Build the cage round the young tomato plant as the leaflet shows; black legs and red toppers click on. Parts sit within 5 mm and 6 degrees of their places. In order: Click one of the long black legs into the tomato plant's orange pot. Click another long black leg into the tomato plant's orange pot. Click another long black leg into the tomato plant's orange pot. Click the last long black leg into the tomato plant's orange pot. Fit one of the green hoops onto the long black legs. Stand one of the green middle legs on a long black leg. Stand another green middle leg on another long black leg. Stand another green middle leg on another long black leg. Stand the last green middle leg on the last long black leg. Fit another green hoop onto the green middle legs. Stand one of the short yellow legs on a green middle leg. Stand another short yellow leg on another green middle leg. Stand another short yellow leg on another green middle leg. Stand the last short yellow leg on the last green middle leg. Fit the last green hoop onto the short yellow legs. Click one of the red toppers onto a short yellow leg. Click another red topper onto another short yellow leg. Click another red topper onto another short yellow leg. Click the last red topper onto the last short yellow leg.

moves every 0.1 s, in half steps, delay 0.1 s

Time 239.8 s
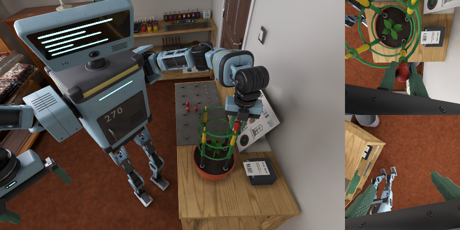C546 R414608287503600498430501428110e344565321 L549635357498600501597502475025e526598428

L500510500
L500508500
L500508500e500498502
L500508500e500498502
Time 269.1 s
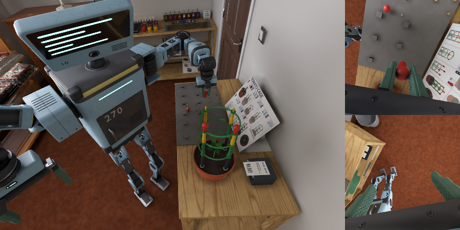C546 R414608287503600498430501428110e344565321 L536680459500600500599500510025e506625532

L534434423
L532434422
L530434422
L526434422e553472422
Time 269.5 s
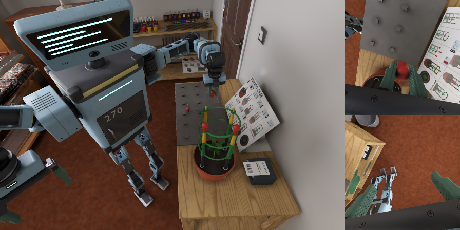C546 R414608287503600498430501428110e344565321 L544665442499600500599501510025e521622518

L525432420
L523432420
L521436419
L519434417
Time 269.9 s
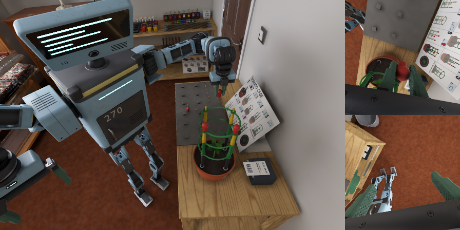C546 R414608287503600498430501428110e344565321 L548651424499600500599501510025e532616500

L517434417
L515434417
L515436417e505442412
L515442417e493428417
